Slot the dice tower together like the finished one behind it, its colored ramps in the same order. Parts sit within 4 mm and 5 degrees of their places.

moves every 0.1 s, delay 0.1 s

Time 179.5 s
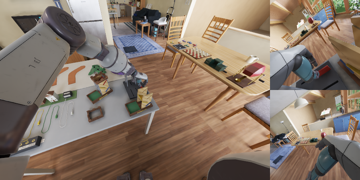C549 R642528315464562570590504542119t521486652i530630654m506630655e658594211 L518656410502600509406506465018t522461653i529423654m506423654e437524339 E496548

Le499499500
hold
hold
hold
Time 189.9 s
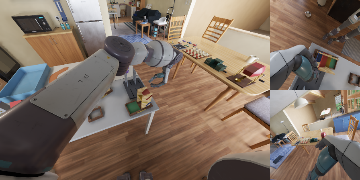C549 R642528315464562570590504542119t521486652i530630654m506630655e658594211 L534625384415552499450419531017t521461653i530424654m506423654e483543335 E496548

L492494509490517501500e503518497
L491492510491516502500e503515497
L490495509491516502500e503513498
L490494509490517502500
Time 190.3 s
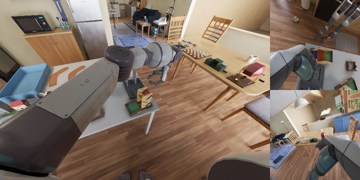C549 R642528315464562570590504542119t521486652i530630654m506630655e658594211 L530621389416553514463426556017t521461653i530424654m506423654e483550334 E496548

L489493510490517501500
L488495510491516501500
L487495510491516501500
L486495510490516501500
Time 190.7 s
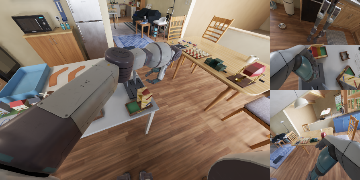C549 R642528315464561570590504542119t521486652i530630654m506630655e658594211 L526619393420555525477434571017t521461653i530424654m506423654e483551334 E496548

L485496511490516501500
L485497511490516501500e492500502
L484496511491516501500e490500502
L483497511491516501500e489498503
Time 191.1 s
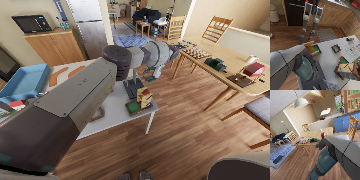C549 R642528315464561570590504543119t521486652i530630654m506630655e658594211 L519617399428559537499446584017t521461653i530424654m506423654e480550335 E496548

L482497512491516501500e488494504
L482499511490516501500
L482498512490517501500
L481497513490517501500
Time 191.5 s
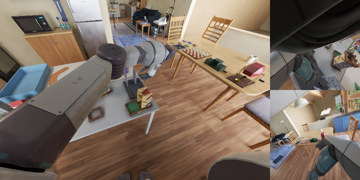C549 R642528315464562570590504543119t521486652i530630654m506630655e658594211 L512617404437564544521459589017t521461653i530424654m506423654e475548337 E496548

L481500513490516501500
L481500514491516501500e483499503
L480500514491516501500e480503503
L479501514491516501500e479503503
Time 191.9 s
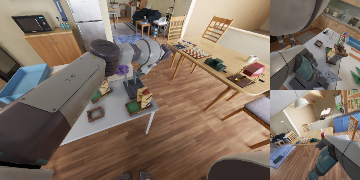C549 R642528315464561570590504543119t521486652i530630654m506630655e658594211 L505616410448570549543472586017t521461653i530424654m506423654e468546338 E496548

L479501514490516501500e479501503
L479502514490516501500
L479503514491516501500
L478502516491516501500
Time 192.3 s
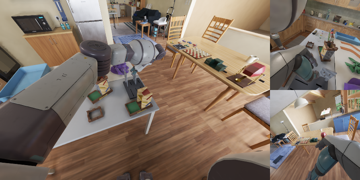C549 R642528314464562570590504543119t521486652i530630654m506630655e658594211 L496617416459577549563485576017t521461653i530424654m506423654e459546339 E496548

L478504516490516501500
L477506516490516500500
L478507516491516500500
L478507516492515501500
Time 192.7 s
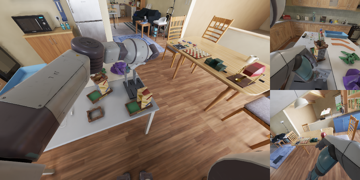C549 R642528314464561570590504543119t521486652i530630654m506630655e658594211 L487619423470584546580496560017t521461653i530424654m506423654e451544340 E496548

L481509514492514501500
L483508513494512500500
L487507510495509500500
L490506507497506500500
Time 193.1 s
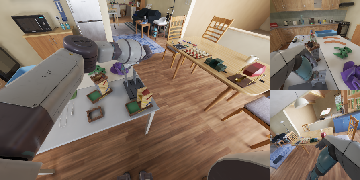C549 R642528314464561570590504543119t521486652i530630654m506630655e658594211 L480623428477588541590502544017t521461653i530424654m506423654e445543340 E496548

L494505504498503500500
hold
hold
hold
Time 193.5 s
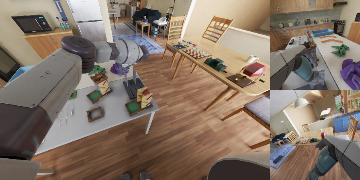C549 R642528314464562570590504542119t521486652i530630654m506630655e658594211 L476625431481590538593504537017t521461653i530424654m506423654e443543340 E496548

L500500500
L500504501500501500500
L500510502500501501500
L501515502
L501519501
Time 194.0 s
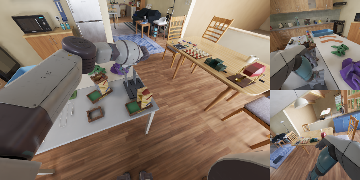C549 R642528315464562570590504542119t521486652i530630654m506630655e658594211 L476627432480590539593505537017t521461653i530424654m506423654e444544340 E496548

L500518500501500500500
L500514500
L500508500
hold
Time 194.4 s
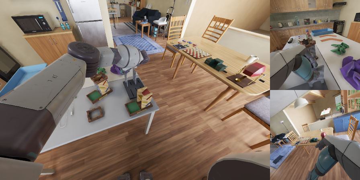C549 R642528314464562570590504542119t521486652i530630654m506630655e658594211 L476634432480590539593505537017t521461653i530424654m506423654e446549339 E496548

hold
hold
hold
Lt500497500i500503500m500503500
Lt500496500i500504500m500504500
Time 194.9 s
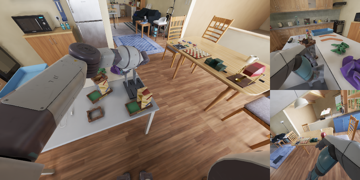C549 R642528314464562570590504542119t521486652i530630654m506630655e658594211 L476635432480590539593505537016t521460653i530424654m506423654e446549339 E496548

Lt500496500i500504500m500504500
Lt500496500i500505500m500504500
Lt500496500i500505500m500504500
Lt500496500i500505500m500504500
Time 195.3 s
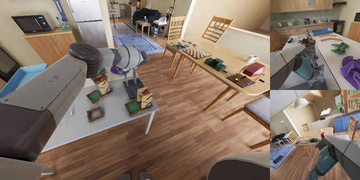C549 R642528314464562570590504542119t521486652i530630654m506630655e658594211 L476635432480590539593505537006t521456653i530429655m506428654e446549340 E496548

Lt500498500m500504500
Lt500501500i500500499m500502500
Lt501493498i500505498m500501499
Lt501485495i500509497m500503498
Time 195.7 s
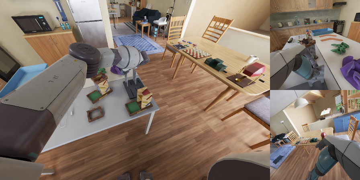C549 R642528314464561570590504542119t521486652i530630654m506630655e658594211 L477635432480590539593505537004t521456654i530431655m506431655e446549340 E496548

Lt502480493i500512496m500505497
hold
L500495500
L500486500
L500479498i499512496
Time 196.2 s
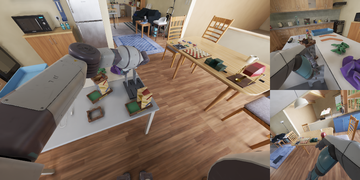C549 R642528314464562570590504542119t521486652i530630654m506630655e658594211 L477634432480590539593505537001t522453653i531432655m506431654e446549339 E496548

L501478494
L503482485499499500500
L506488471499498500500
L510492458500498500500
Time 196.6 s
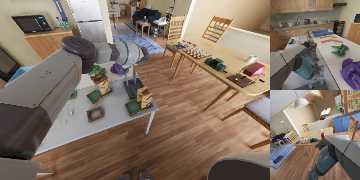C549 R642528314464561570590504543119t521486652i530630654m506630655e658594211 L477627430480590539593504537001t522453653i530433655m506431654e442543340 E496548

L513494451
L516495447499499500500e489481498
L518496446499498500500e497478499
L520494447e504474499
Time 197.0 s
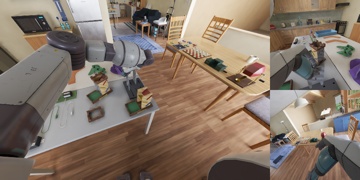C549 R642528315464562570590504543119t521486652i530630654m506630655e658594211 L482623409480590539592504538001t522453653i530433655m506431654e435537339 E496548

L521498447498498500500e507479500
L522496448e513475499
L522497448498498500500e515482499
L523496450499497500500e515488500
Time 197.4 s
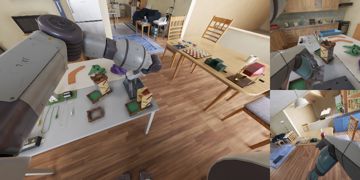C549 R642528315464562570590504543119t521486652i530630654m506630655e658594211 L491621386479590539591504540001t521453653i530433655m506431654e437527339 E496548

L525500452e523486500
L524506460498498500500e526491500
L523510471499498500500
L518515481
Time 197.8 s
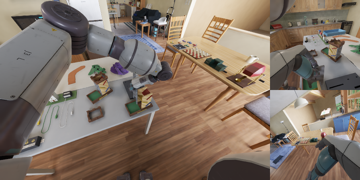C549 R642528314464562570590504542119t521486652i530630654m506630655e658594211 L500621368478589539591504542001t521453653i530433655m506431654e446521338 E496548

L512514490499499500500e509519503
L506509497e502516502
hold
hold
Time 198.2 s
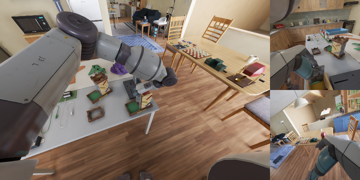C549 R642528314464562570590504542119t521486652i530630654m506630655e658594211 L506627361477590537590505544001t521453653i530433655m506431654e450528339 E496548

hold
hold
hold
L501502501500499500500e500507500
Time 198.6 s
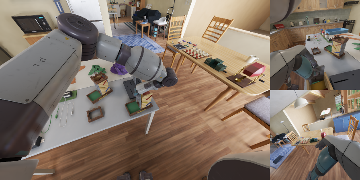C549 R642528315464562570590504542119t521486652i530630654m506630655e658594211 L506627361477590537590505544001t521453653i530433655m506431654e450528340 E496548

L503504501501498500500e500514501
L503506502502497500500e500517501
L503506501502498501500e500518501
L503504502502498501500i499512495e500516501
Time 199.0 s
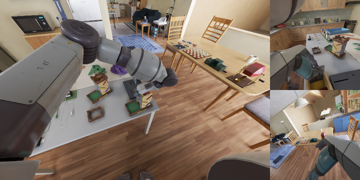C549 R642528315464562570590504542119t521486652i530630654m506630655e658594211 L507628362476589538588504546001t521453653i530433655m506431654e450533340 E496548

L504505501501498500500e501515501
Le500509500
hold
hold
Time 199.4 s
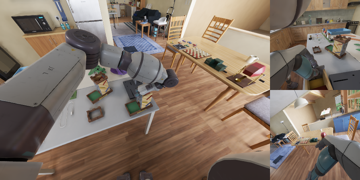C549 R642528315464561570590504542119t521486652i530630654m506630655e658594211 L508630362474589538587504549001t521453653i530433655m506431654e450538340 E496548

hold
hold
hold
L500501500
hold
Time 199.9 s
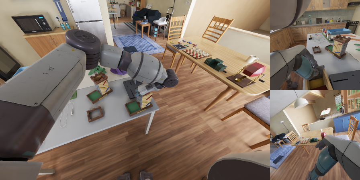C549 R642528315464562570590504542119t521486652i530630654m506630655e658594211 L508630363474589539587504549001t521453653i530433655m506431654e450538340 E496548

L500502500
L500504500
L500507500
L500509500500500501500
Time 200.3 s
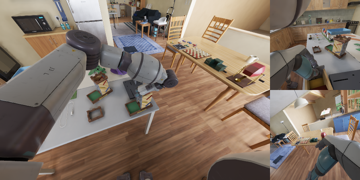C549 R642528315464561570590504542119t521486652i530630654m506630655e658594211 L508631363475589539587504549001t521453653i530433655m506431654e450539340 E496548

L501510500e502512500
L501510500e499516500
L500507501
L500503501
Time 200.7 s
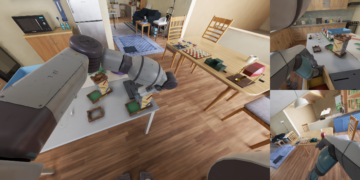C549 R642528315464562570590504542119t521486652i530630654m506630655e658594211 L509635362474588539587505549001t521453653i530433655m506431654e450543340 E496548

L500501500
hold
Lt502486495i499509496m501504498
Lt500495499i500503499m500501500
Lt500501500i500499500m500499500
hold
Lt500501500i500499500m500499500
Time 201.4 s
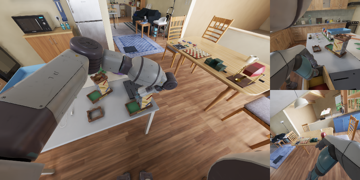C549 R642528315464562570590504542119t521486652i530630654m506630655e658594211 L509635363474588539587505549003t521454653i530432655m506431654e450544340 E496548

Lm500499500
Lt500503500i500497500m500497500
Lt500507500i500491500m500494500
Li500492500
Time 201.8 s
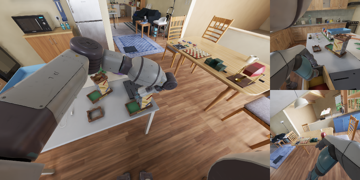C549 R642528315464562570590504542119t521486652i530630654m506630655e658594211 L509635363474588539587505549008t521457653i530429655m506428654e450544340 E496548

Lt500503500i500495500
L500499500
L500491500
L500482500
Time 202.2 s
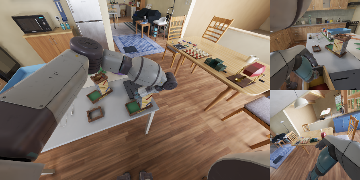C549 R642528315464561570590504542119t521486652i530630654m506630655e658594211 L509635363474588539587505549018t521461653i530423655m506424654e450544340 E496548

L500478500500498500500e500479500
L500481501500496499500e503474500
L500487502501491497500e501481500
L500492503502486496500e499489500
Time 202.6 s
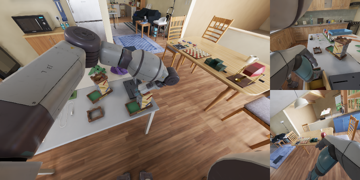C549 R642528315464561570590504542119t521486652i530630654m506630655e658594211 L509626363473588538585503552017t521461653i530423655m506424654e450536340 E496548

L500494506502483495500e498489499
L500494509502482494500e500483499
L499495510502482494500e499483499
L499495510502482494500e496489499
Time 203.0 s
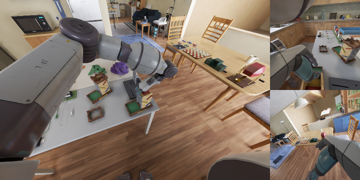C549 R642528315464562570590504542119t521486652i530630654m506630655e658594211 L509624365471589534569495572017t521461653i530423655m506424654e450530339 E496548

L499495512503482494500
L499495514503482493500
L498497514502482493500
L497496516502482494500
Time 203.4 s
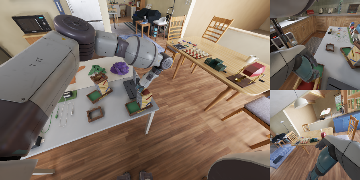C549 R642528315464562570590504542119t521486652i530630654m506630655e658594211 L508622370470591530546487588017t521461653i530423655m506424654e447528340 E496548

L498497516503482494500
L498498515503482494500
L498497516503482494500
L497498516503482494500
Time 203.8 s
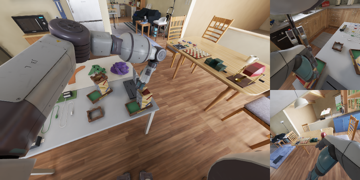C549 R642528315464562570590504542119t521486652i530630654m506630655e658594211 L507621376470592526523481595017t521461653i530423655m506424654e443531340 E496548

L497499517503482494500
L497498517503482494500
L497499517503482494500e485510499
L497500517503482493500
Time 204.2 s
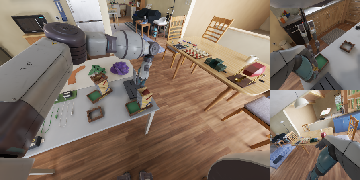C549 R642528315464561570590504543119t521486652i530630654m506630655e658594211 L506620384472594521491476597017t521461653i530423655m506424654e438533339 E496548

L496500517502482493500
L496498518503482494500
L496500517503482494500
L497501516503482494500
